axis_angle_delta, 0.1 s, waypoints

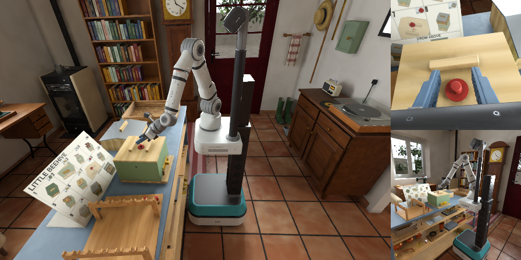R 469 289 1047, 80 -4 -59, -7 -100 -3, 42. Base. Camera 105 1107 1647, 5 -83 -55, -100 -3 -4

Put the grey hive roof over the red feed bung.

position: 1.6 -2.2 2.1; rotation: 0.53 -0.05 -0.85 18.5; gripper: 5.2
base: 0.0 0.0 0.0
